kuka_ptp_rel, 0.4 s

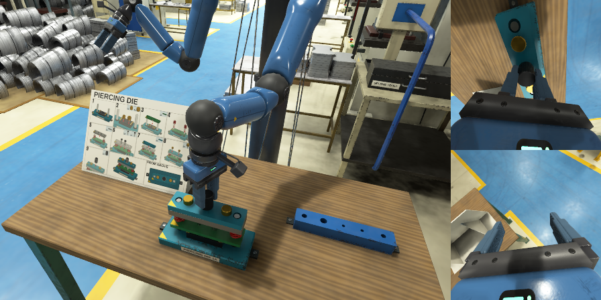R joints 59 9 132 32 -103 152, 403 -530 353, 70 -16 -70, -23 -97 0, 94. L joints 6 32 72 0 -104 -99, 619 273 170, 0 0 -100, 100 -5 0, 32. Torso joints 832. Base. Camera 960 608 650, -63 -52 -57, -65 76 3

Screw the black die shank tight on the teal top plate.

L: PTP_REL {A1 0.21, A2 -0.32, A3 0.51, A4 0.21, A5 -0.12, A6 -50.31}
L: GRIP(0.0)
